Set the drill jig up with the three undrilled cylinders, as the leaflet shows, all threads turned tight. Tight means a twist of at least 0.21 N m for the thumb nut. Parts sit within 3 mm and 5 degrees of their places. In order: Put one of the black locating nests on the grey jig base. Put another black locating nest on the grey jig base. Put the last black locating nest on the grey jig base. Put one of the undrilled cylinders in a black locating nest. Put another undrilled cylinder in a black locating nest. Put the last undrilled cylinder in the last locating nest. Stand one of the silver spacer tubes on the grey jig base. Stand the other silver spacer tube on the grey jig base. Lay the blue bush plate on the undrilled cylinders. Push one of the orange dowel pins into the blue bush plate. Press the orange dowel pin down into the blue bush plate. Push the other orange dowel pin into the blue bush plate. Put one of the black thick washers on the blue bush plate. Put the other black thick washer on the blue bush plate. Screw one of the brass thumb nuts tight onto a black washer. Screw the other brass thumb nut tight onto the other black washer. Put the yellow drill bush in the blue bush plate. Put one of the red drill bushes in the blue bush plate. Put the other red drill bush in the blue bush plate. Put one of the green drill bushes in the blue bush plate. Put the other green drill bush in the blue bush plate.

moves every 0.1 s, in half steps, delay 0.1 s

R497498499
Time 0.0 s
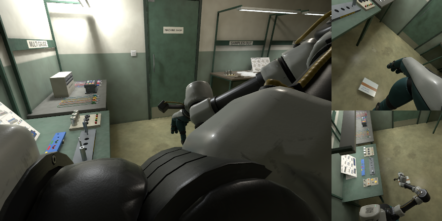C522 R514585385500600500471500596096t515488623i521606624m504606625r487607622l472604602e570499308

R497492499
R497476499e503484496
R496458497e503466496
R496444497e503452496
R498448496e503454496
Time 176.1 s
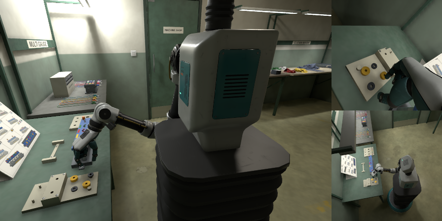C522 R418618392498600499428498430022t515521625i515572625m507544574r490540566l479539559e509596415

R504520494
R501506497
hold
hold
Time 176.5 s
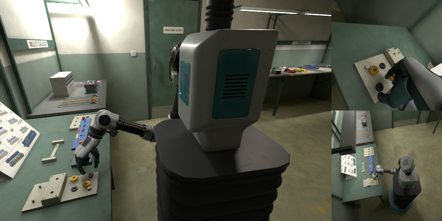C522 R420625389500600500433500426022t515521625i515572625m507544574r490540566l479539559e511597412

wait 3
R499496498
hold
R499498498
hold
hold
R499508498
R499520498
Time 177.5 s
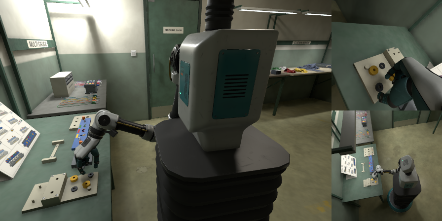C522 R420625389500600500433500426022t515521625i515572625m507544574r490540566l479539559e510597412

R499528498
R499526498
R499520498
R502514499
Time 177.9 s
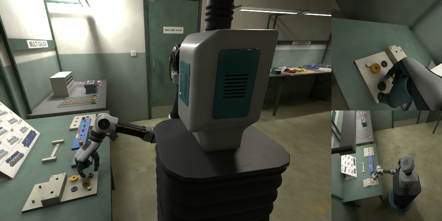C522 R419630389500600500433500426022t515521625i515572625m507544574r490540566l479539559e511597412

hold
hold
R499498498
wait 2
Rt500507500i500495500
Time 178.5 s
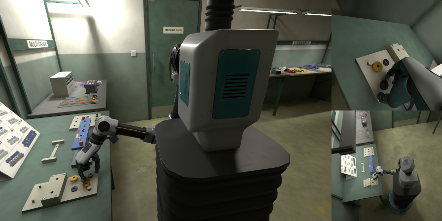C522 R419632389500600500433500426022t515521625i515572625m507544574r490540566l479539559e511597412

hold
Rt500507500i500495500
Rt500506500i500494500
Rt500506500
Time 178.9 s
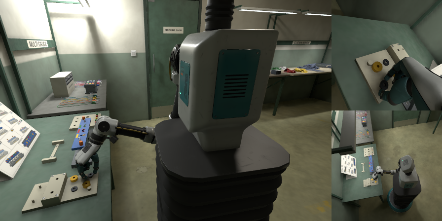C522 R419632389500600500433500426012t515528625i515567626m507544574r490540566l479539559e511597412

Rt500506500i501494500
Rt500505498i500495498
Rt501508497i501491497m500500498r500500498l500501498
Rt501512496i502488496m500500497r500500497l501500497
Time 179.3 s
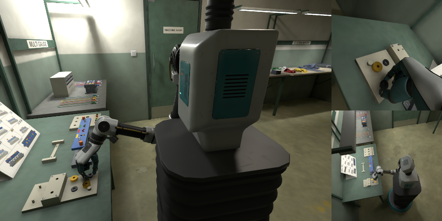C522 R419632389500600500433499426008t515531625i515564626m507544574r490540566l479539559e511597412

Rm500500497r500500497l501500497
R501486497t501513496m500500497r500500497l501500497
R501466497m500500497r500500497
R501438497m500500497r500500497l500500498
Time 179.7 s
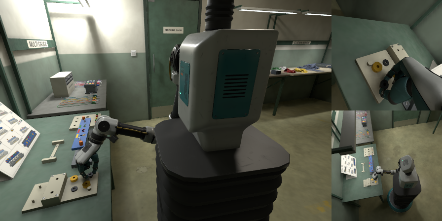C522 R419631389500600500433500426007t515532624i516564625m507544570r490540562l479539555e511597412

R502414499500504500500t501512497m500500497r500500497l500500498
R495398512500508500500
R484398530500512500500t502512497m500500497r500501498l500501498
R471412559500514500500
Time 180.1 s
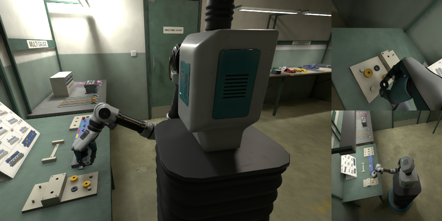C522 R419614390499600500430499428007t515532625i516564625m507544566r490540559l479539553e508596413

R462436581500516500500
R454458596500516500500m500501498r499501499l500501499
R452472602500516500500
R452482602500516500500
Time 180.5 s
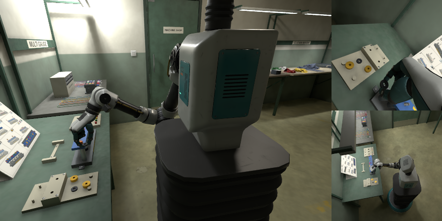C522 R411603407499600500423499436008t515532625i516564625m507545563r490541557l479541551e500589435

R452484602500518500500r500501499l500501499
R451484604500518500500
R449484605500516500500
R448484608501516502500
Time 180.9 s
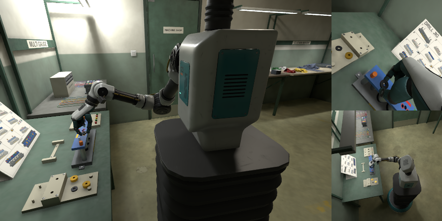C522 R401600428500600500416500445008t515532625i516564625m507545563r490542556l478542551e496576455

R451486604501516502500
R451484604501518502500
R451484604500518500500
R450484602500516500500
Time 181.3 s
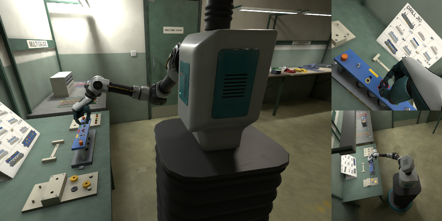C522 R391598449499600499411499455008t515532625i516564625m507545563r490542556l478542550e491566463

R451486604503516501500
R453494599503516501500
R459508589503516501500
R471524563500512500500
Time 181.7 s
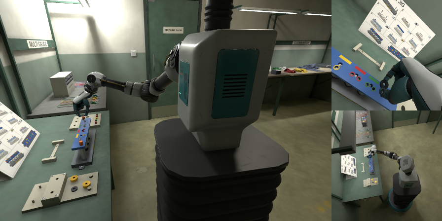C522 R381597470499600499406499465008t515532625i516564625m507545563r490542556l478542550e481561462

R486538531
R498536505
R503518496503500501500
R505502496
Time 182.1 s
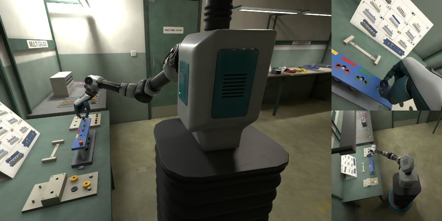C522 R378604476500600499405499469008t515532625i516564625m507545563r490542556l478542550e475560457

hold
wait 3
R503494496
R505494497
R505494497
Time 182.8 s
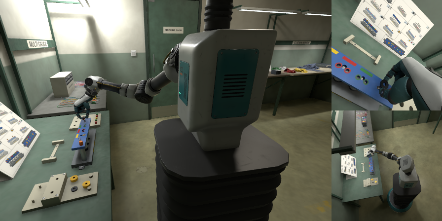C522 R378604476499600500405499469008t515532625i516564625m507545563r490542556l478542550e475560457

hold
hold
hold
R504498498
R504502498
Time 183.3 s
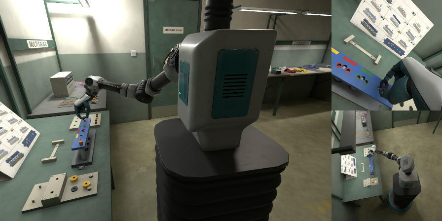C522 R378603476499600500405499469008t515532625i516564625m507545563r490542556l478542550e476560458

R504508500
R504508500
R505506497
R504506498
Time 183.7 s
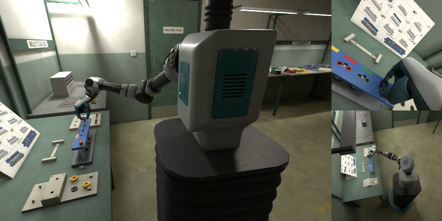C522 R378605477499600500405499469008t515532625i516564625m507545563r490542556l478542550e476561457

R503506496
R504506498
R504506498
R504506498
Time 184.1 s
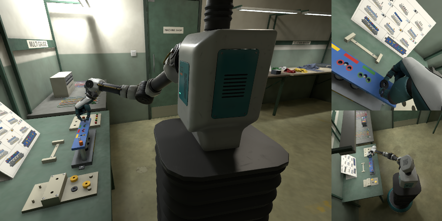C522 R379607476499600500405499469008t515532625i516564625m507545563r490542556l478542550e476561457

R503506496
R503506496
R504506498
R504506498
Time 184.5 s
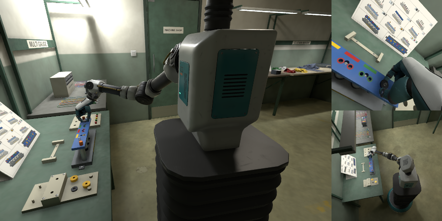C522 R379610476499600500405499469008t515532625i516564625m507545563r490542556l478542550e476562456

R504496498
hold
hold
hold
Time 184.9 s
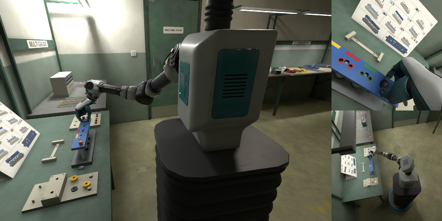C522 R379610476499600500405499469008t516532625i516564625m507545563r490542556l478542550e475562456

R503496496
hold
Rt501508498i501492498r500501500
Rt500502499i500498499r500501500
Rt500499500i500501500r500499500
Rt500497500i500503500r500499500
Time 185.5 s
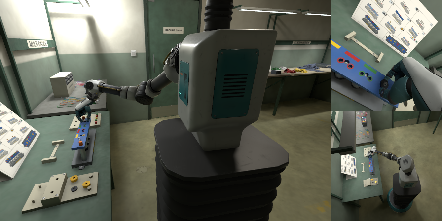C522 R379609476499600500405499469008t516531625i515565625m507545563r490543556l478542550e476562456

Rt500494500i500505500m500500501
Rt500491500i500507500m500499505r500499502l500500503
Rt500492500i500503500m500498507r500499506l500499503
Rt500494500m499499507r500499505l501498506
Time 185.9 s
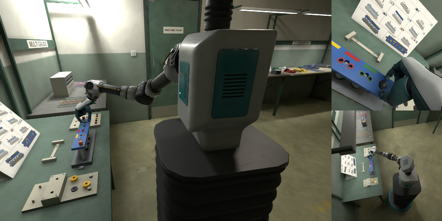C522 R379610476499600500405499469017t515525625i515570625m507544565r490541557l478542551e476562456

R504492498t500499500m499500506l500499503
R504478498t500502500i500499500r500500502l501498503
R502460499r500500502l501499503
R502446499m500500501r500500502
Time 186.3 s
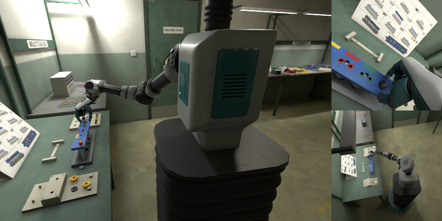C522 R379609476499600500405499469021t515521625i515571625m506543573r490540562l478540556e476561457

R504444498m500500501r500500502l500500502
R503462496r500500502
R503482496
hold
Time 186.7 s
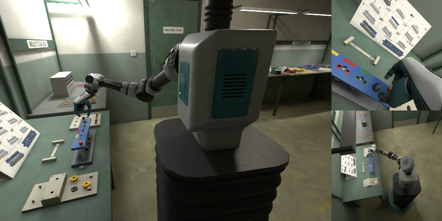C522 R379600476499600500405499469019t515523624i515571625m506543574r490540565l479539559e476559459

hold
hold
Rt499499500i499502500
R504496498t499491502i499511502
Rt499478501i499523501
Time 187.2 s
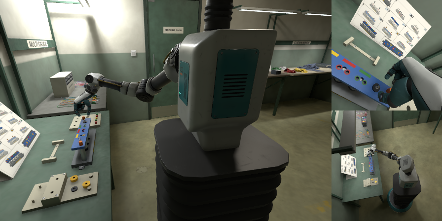C522 R379599476499600500405499469021t515522625i515572626m506543574r490540566l479539559e476559459

Rt500471499i500529498
Rt501475497i501522496
hold
hold
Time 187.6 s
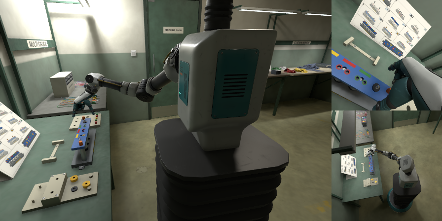C522 R379599476499600500405499469067t515491624i515603625m506543574r490540566l479539559e476559459

Ri500503499
hold
hold
hold
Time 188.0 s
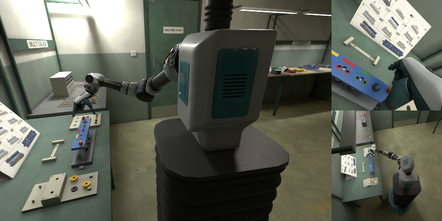C522 R379599476499600500405499469071t516488623i515604624m506543574r490540566l479539559e476559459

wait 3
R505484488500496500500t500508501i500495501
R511474472500492500500t500516500i500488501
R519476444501484502500t500515499i500488501
R527490418500476500500t500511494i500492498
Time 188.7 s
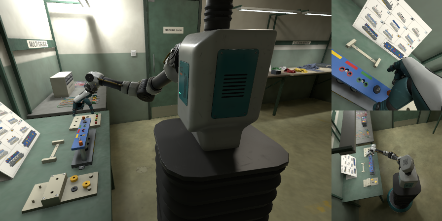C522 R379597474499600500406499467059t516497624i515597626m506543574r490540566l479539559e477559460

R533500399500470500500t500512487i500491489
R535504389500466500500t500510485i500489482
R538506386500466500500t501511489i501490485
R536506387499468498500t500504495i501492493
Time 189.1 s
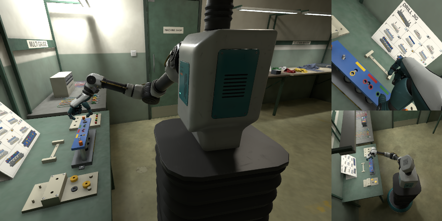C522 R385597454499600501415499447031t516515610i515579611m506543574r490540566l479539559e483563460

R536504387499468498500t500502498i501497498
R534504388500466500500t500501499
R534506388500466500500t500504499i500498499m500500499r500500499l500500499
R534506388499468498500t500502500i500498500m500500501r500500501l501500500
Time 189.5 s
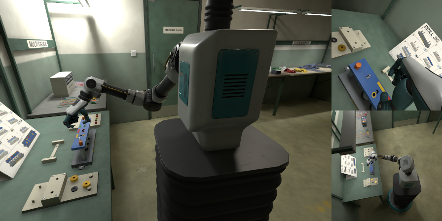C522 R392599432499600501429500430025t516519606i517575607m506543574r490540566l479539559e485571454

R536506387499468498500i500498500m501500500r499500500
R534504388500466500500m500500501r500500501l500500501
R535504389500466500500i500498500m500500499r500500499l499500500
R534504388500468500500i500500501m499500500r500500501
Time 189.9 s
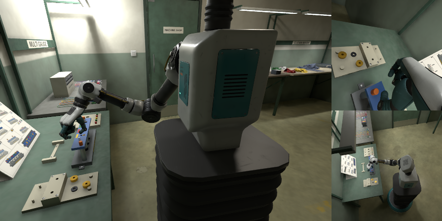C522 R398601413499600500444500417022t516521606i517572607m507543574r490540566l479539559e484580441

R536506387499468498500
R534510388499466498500i500501500m500500501l501500500
R534518392500466500500
R532532397500468500500
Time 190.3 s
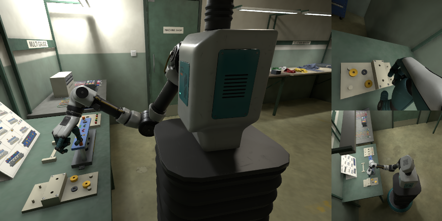C522 R405602391500600500464500407022t516521606i517572608m506543574r490540567l478539559e482587420

R527556415500468500500r500500499
R521578438500470500500
R512594465500476500500
R505592487500486500500
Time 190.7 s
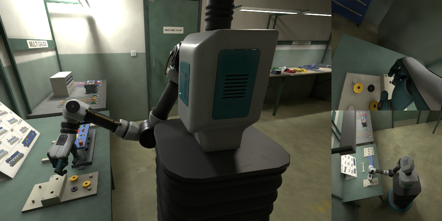C522 R410615373500600500488500401022t516521606i517572607m506543575r490540566l479539559e485589401

R502576499
R503552501
R502528499
hold
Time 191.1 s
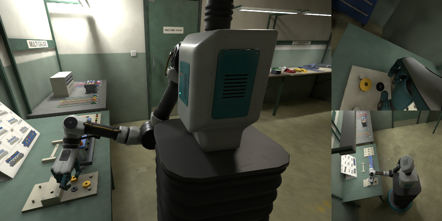C522 R410629372500600500492500400022t516521606i517572607m506543575r490540566l479539559e487590400

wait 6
R502498499
hold
hold
R500506500t500502500i500498500m500500499
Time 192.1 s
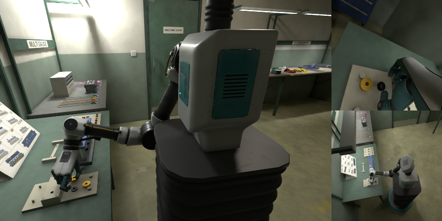C522 R410630372500600500492500400022t516521606i517572607m506543575r490540566l479539559e487590400

R497518499t501505499i501496499m500500497r500500498l500500498
R499524498t500502500i500499500m500500499r501500500l500501500
R499522498t500499500m500500501r500500501l500500501
R501516497
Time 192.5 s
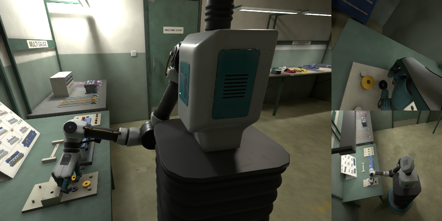C522 R410634372500600500492500400018t517524606i517570607m506543573r491540565l479539559e487590400

R501512497
hold
hold
hold
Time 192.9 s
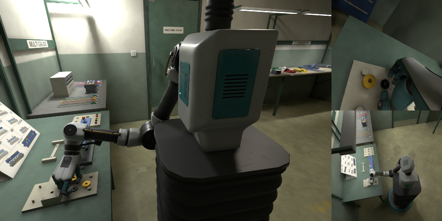C522 R409636372500600500492500400020t516522606i517571607m506543574r490540566l479539560e487590400

R502502499
R504506498
R502498499500500500500
hold
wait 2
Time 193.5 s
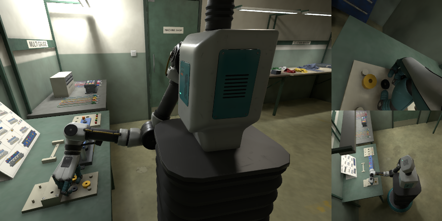C522 R410636372499600499492499400020t516522606i517571607m506543574r490540566l479539560e487591400

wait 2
Rt500502500i500498500
R504498498t501505500i501495500
hold
Ri501495500
Rt500502500i500495500
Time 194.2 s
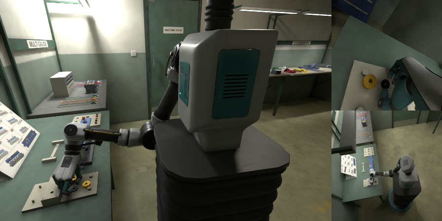C522 R410636372499600499492499400014t517526606i518567607m506543574r490540566l479539560e487591400

Rt500502500i500495500
Rt500503500i500495500
Rt500503500i500495500
Rt500504500i500495500
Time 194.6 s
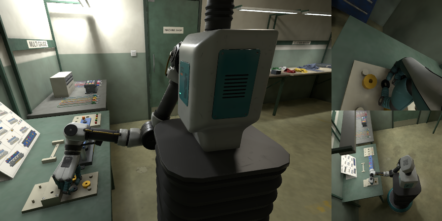C522 R410636372499600499492499400008t517529606i518561608m506543574r490540566l479539560e487591400

Rt500504500i500495500
Rt500504500i500495500
Rt500503500i500495500
Rt500503500i500495500
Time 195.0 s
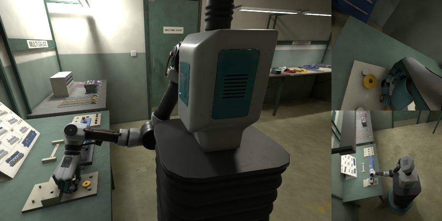C522 R410636372499600499492499400001t517533606i519556608m506543574r490540566l479539560e487591400

Rt500503500
Rt500504500i500498499
Rt500504500
Rt500505500
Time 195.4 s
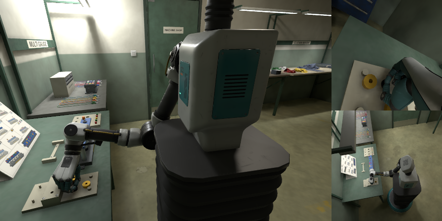C522 R410636372499600499492499400000t517537607i519551608m506543574r490540566l479539560e487591400

R501500497t500500499
Rt501502498i501497498m500500499r500500498l500500499
Rm500500497r500500497l501500497
Rm500500497r500500497
Rm500500497r500500497l501500498
R502492499m500500497r500501498l500501498
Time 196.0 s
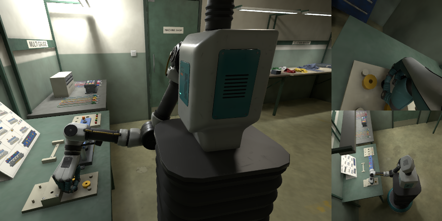C522 R410636372499600499492499400000t518539606i520551607m506543571r490540563l479539557e487591400

R501472502r500501498
R499446503
R497418504
R495408513
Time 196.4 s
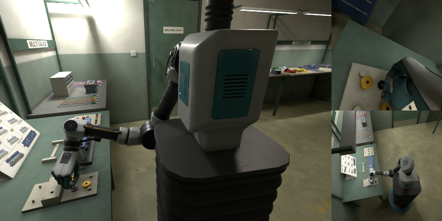C522 R409630373499600499492499400000t518539606i520551607m506543569r490541561l479540555e487590400

R488410544
R481424574
R476440596501498497500
R472450603i500498499
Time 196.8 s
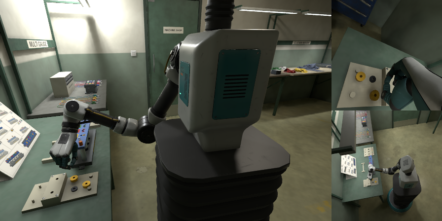C522 R406614383499600500492500400000t518539606i520551607m506543569r490541561l479540555e482588408

R471460605
R471462608t500501499
R471464605
R471464605
